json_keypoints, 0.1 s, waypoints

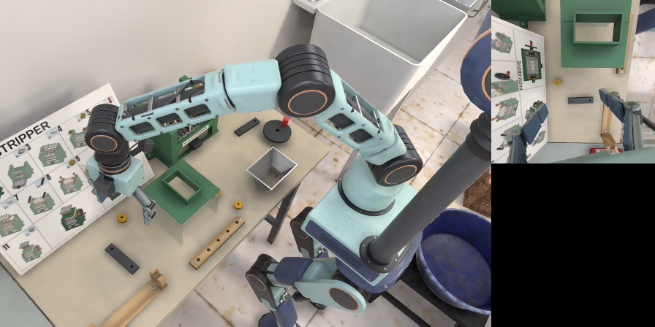R 428 442 916, 0 0 -100, -96 -28 0, 114. Base. Camera -7 683 1749, 31 -52 -80, -75 -64 13
{"arm": {"points": [428.1, 442.5, 1035.8, 492.2, 461.0, 915.5, 363.1, 423.1, 916.1]}, "base": [0.0, 0.0, 0.000]}

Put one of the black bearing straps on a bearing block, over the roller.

{"arm": {"points": [400.0, 495.0, 976.4, 466.7, 500.7, 856.5, 333.5, 490.0, 856.3]}, "base": [0.4, -0.1, 0.000]}
